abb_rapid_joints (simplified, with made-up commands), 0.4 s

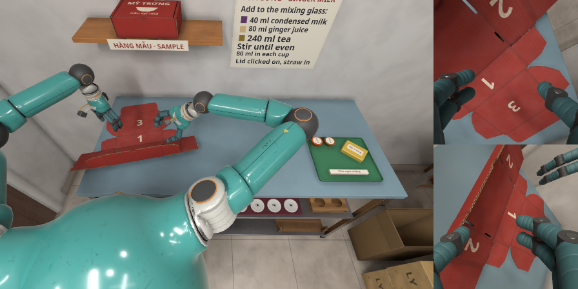R joints 89 90 -68 127 108 -37 16, 457 -132 196, 28 67 -69, 71 34 62, 55, tips 0 -51 145, 12 20 147, -12 20 147. L joints 107 43 -73 75 95 -92 -80, 570 82 158, 0 -1 -100, 72 70 -1, 74, tips 0 47 145, 12 -44 147, -12 -45 147. Torso joints 436. Base. Camera -121 -193 833, 57 -16 -80, -24 -97 2
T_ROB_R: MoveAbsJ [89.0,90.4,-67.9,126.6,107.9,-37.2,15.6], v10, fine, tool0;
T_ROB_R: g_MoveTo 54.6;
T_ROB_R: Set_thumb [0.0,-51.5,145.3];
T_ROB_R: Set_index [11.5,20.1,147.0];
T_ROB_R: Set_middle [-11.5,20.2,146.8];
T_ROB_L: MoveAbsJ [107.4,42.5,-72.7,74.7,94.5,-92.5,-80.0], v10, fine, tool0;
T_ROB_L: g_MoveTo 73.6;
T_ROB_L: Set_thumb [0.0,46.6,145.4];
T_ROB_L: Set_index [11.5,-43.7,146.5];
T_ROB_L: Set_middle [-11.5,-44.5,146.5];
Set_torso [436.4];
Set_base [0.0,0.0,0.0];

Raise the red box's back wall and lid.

T_ROB_R: MoveAbsJ [76.6,89.1,-64.0,108.9,133.2,-36.0,-8.5], v300, fine, tool0;
T_ROB_R: g_MoveTo 39.0;
T_ROB_R: Set_thumb [0.0,-41.7,145.4];
T_ROB_R: Set_index [11.5,10.8,146.8];
T_ROB_R: Set_middle [-11.5,11.7,146.7];
T_ROB_L: MoveAbsJ [107.8,47.0,-72.7,91.8,97.1,-89.7,-40.5], v200, fine, tool0;
T_ROB_L: g_MoveTo 75.3;
T_ROB_L: Set_thumb [0.0,46.1,145.3];
T_ROB_L: Set_index [11.5,-45.6,146.5];
T_ROB_L: Set_middle [-11.5,-45.1,146.4];
Set_base [-0.1,0.2,0.0];
